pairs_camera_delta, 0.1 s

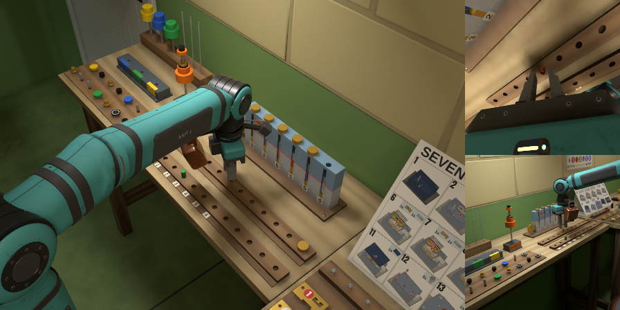R -6 38 1171, 1 72 70, 27 67 -69, 24. Camera 885, -1 -72 -70

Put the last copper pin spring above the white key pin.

position x=+0 y=+5 z=+4
